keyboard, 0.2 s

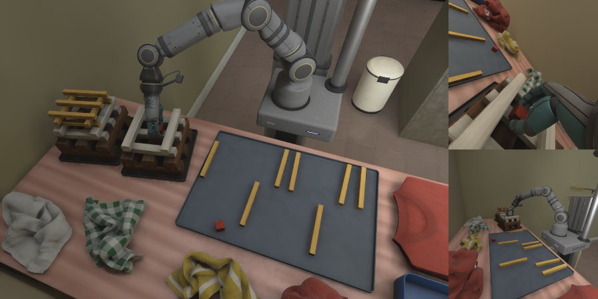R -226 657 584, 0 100 0, -14 0 -99, 29, tips 13 19 104, 17 61 105, 3 61 105. Base. Camera 790, -3 80 60, 100 3 0

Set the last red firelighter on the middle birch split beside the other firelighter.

> z5
